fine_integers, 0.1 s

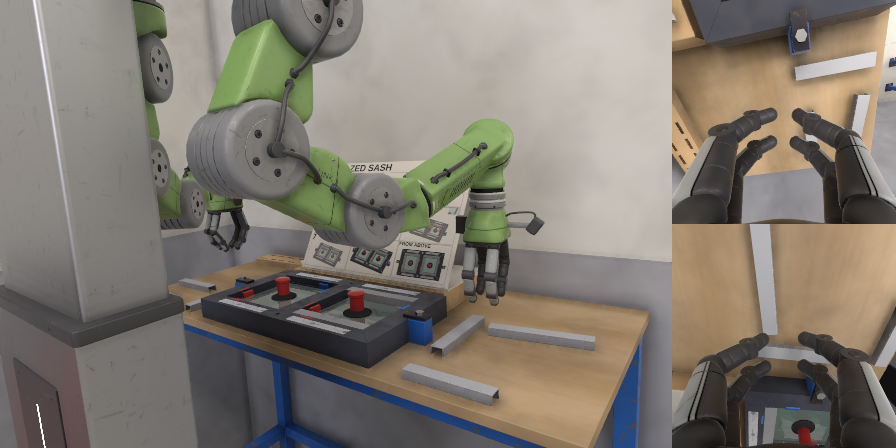R 448 -259 86, -1 1 -100, -99 -14 1, 31, tips 18 -24 146, 18 24 147, -18 24 147, -18 -24 147. L 412 428 121, 1 0 -100, -98 20 -1, 15, tips 18 16 147, 18 -15 147, -18 -16 147, -18 15 146. Base. Camera -318 -579 351, 75 64 -16, 64 -76 -7
44759,-25865,8578,-23702,20552,221,3140,1836,-2365,14648,1842,2375,14682,-1842,2362,14664,-1842,-2391,14654,41223,42835,12095,-19856,24312,-80,1519,1846,1576,14690,1842,-1542,14666,-1842,-1561,14663,-1842,1496,14640,0,0,0

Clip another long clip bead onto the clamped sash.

47051,-30944,8127,-23897,20423,51,3151,1834,-2307,14618,1842,2329,14649,-1842,2391,14670,-1842,-2446,14669,41210,42826,12090,-19860,24314,-79,1514,1846,1581,14688,1842,-1464,14647,-1842,-1570,14659,-1842,1427,14656,-5,3,0
